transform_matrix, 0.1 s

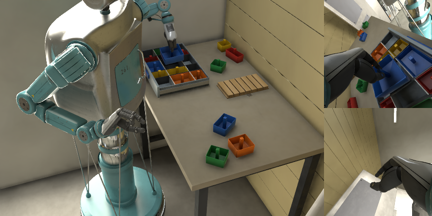R 307 -268 291, 99 1 -11, 11 0 99, 11, tips 15 28 125, 15 65 126, 6 43 74. L 109 491 135, 1 16 -99, -66 74 12, 2, tips 15 -34 124, 17 -57 126, 6 -45 63. Base. Camera 756 -1087 1107, -32 71 -62, 92 39 -3
right matrix: -0.007 0.108 0.994 0.307 1.000 -0.003 0.007 -0.268 0.003 0.994 -0.108 0.291; gripper: 0.011; thumb: 0.015 0.028 0.125; index: 0.015 0.065 0.126; middle: 0.006 0.043 0.074
left matrix: -0.749 -0.662 0.011 0.109 -0.652 0.740 0.165 0.491 -0.117 0.116 -0.986 0.135; gripper: 0.002; thumb: 0.015 -0.034 0.124; index: 0.017 -0.057 0.126; middle: 0.006 -0.045 0.063
base: 0.000 0.000 0.000

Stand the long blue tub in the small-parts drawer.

right matrix: -0.007 0.108 0.994 0.307 1.000 -0.003 0.007 -0.268 0.004 0.994 -0.108 0.291; index: 0.015 0.065 0.125; middle: 0.006 0.043 0.073
left matrix: -0.750 -0.662 0.010 0.109 -0.651 0.740 0.166 0.490 -0.117 0.118 -0.986 0.134; gripper: 0.000; thumb: 0.017 -0.044 0.121; index: 0.018 -0.046 0.122; middle: 0.006 -0.046 0.063
